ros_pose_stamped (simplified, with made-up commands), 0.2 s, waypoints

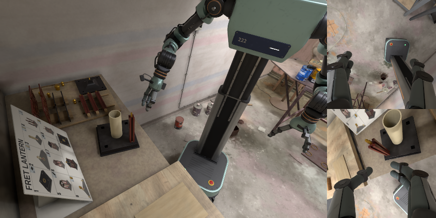R 452 -361 1084, 51 -8 -85, -71 -61 -36, 40, tips 0 -29 145, 12 28 146, -12 28 146. L 269 286 1055, 0 0 -100, 0 -100 0, 126, tips 0 75 145, 12 -74 147, -12 -74 147. Base. Camera 1033 -45 1669, -69 -27 -67, -45 88 11
right_pose: {position: {x: 0.4515, y: -0.3614, z: 1.0838}, orientation: {x: -0.859, y: 0.435, z: -0.257, w: 0.081}}
right_gripper: {position: 0.0396}
right_thumb: {thumb_x: 0.0000, thumb_y: -0.0288, thumb_z: 0.1449}
right_index: {index_x: 0.0115, index_y: 0.0279, index_z: 0.1462}
right_middle: {middle_x: -0.0115, middle_y: 0.0278, middle_z: 0.1465}
left_pose: {position: {x: 0.2693, y: 0.2864, z: 1.0548}, orientation: {x: -1.000, y: 0.001, z: 0.001, w: 0.000}}
left_gripper: {position: 0.1261}
left_thumb: {thumb_x: 0.0000, thumb_y: 0.0751, thumb_z: 0.1454}
left_index: {index_x: 0.0115, index_y: -0.0741, index_z: 0.1465}
left_middle: {middle_x: -0.0115, middle_y: -0.0741, middle_z: 0.1465}
base: {forward: 0.0000, left: 0.0000, turn_left: 0.000}

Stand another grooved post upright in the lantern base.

right_pose: {position: {x: 0.4512, y: -0.3608, z: 1.0848}, orientation: {x: -0.859, y: 0.435, z: -0.257, w: 0.082}}
right_gripper: {position: 0.0397}
right_thumb: {thumb_x: 0.0000, thumb_y: -0.0289, thumb_z: 0.1449}
right_index: {index_x: 0.0115, index_y: 0.0280, index_z: 0.1461}
right_middle: {middle_x: -0.0115, middle_y: 0.0279, middle_z: 0.1464}
left_pose: {position: {x: 0.2690, y: 0.2870, z: 1.0553}, orientation: {x: -1.000, y: 0.001, z: 0.001, w: 0.001}}
base: {forward: 0.0010, left: -0.0015, turn_left: -0.003}
